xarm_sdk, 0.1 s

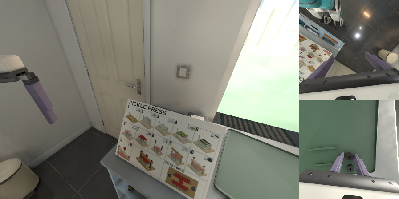R 375 -722 20, 0 0 -100, 62 -78 0, 43. L 361 356 331, 0 0 -100, -29 96 0, 128. Base. Camera 160 3 527, 86 3 -51, 3 -100 0
right.set_servo_cartesian([375.0, -721.9, 20.3, 179.9, 0.0, 38.3])
right.set_gripper_position(284)
left.set_servo_cartesian([360.6, 356.3, 330.9, -180.0, 0.1, -163.1])
left.set_gripper_position(850)
base.move(0.0, 0.0, 0.0)

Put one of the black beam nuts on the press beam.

right.set_servo_cartesian([375.1, -721.9, 20.2, 179.8, 0.0, 38.3])
right.set_gripper_position(157)
